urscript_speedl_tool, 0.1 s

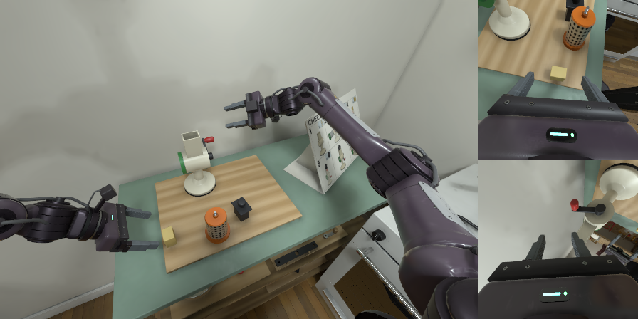R -35 327 591, -93 34 17, 8 62 -78, 52. L -246 492 268, 60 74 31, 51 -6 -86, 96. Base. Camera 598, 0 66 75, 100 0 0

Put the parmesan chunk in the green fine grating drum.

speedl(in_tool([0.000, 0.000, 0.000, 0.00, 0.00, 0.00]), a=5) # right
rq_move(133) # right
speedl(in_tool([-0.017, 0.015, -0.002, -0.02, -0.07, 0.27]), a=5) # left
rq_move(32) # left
set_base([0.000, 0.000, 0.00])
